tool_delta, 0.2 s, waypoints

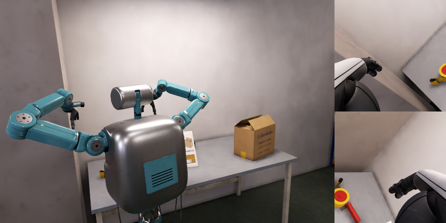R -147 325 1545, -7 100 5, -81 -9 58, 96, tips 16 -12 123, 24 104 125, 7 106 125. L -552 325 1268, -2 100 8, 25 9 -97, 96, tips 15 36 106, 21 -129 107, 4 -130 108. Base. Camera 1607, -1 21 98, 100 5 0

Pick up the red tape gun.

R501509515500500501481t499517501i500489500m500488500 L500500500t500500500i500500500m500501500 B500500500
